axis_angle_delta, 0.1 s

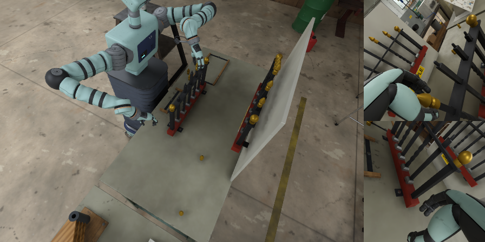R 351 -393 139, 0 0 -100, 83 56 0, 41, tips 13 13 105, 20 66 105, 6 66 105. L 445 -23 306, 10 1 -99, -86 50 -8, 30, tips 12 -18 104, 20 -59 105, 4 -60 105. Base. Camera 744 -801 1015, -23 49 -84, 88 48 4

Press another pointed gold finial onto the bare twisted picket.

right position: 0.0 0.0 0.0; gripper: 4.1; thumb: 0.0 0.0 0.0; middle: 0.0 0.0 0.0
left position: 0.0 0.0 0.0; gripper: 3.2; thumb: 0.1 0.0 0.0; index: 0.0 -0.3 0.0; middle: 0.1 -0.2 0.0
base: 0.0 0.0 0.0
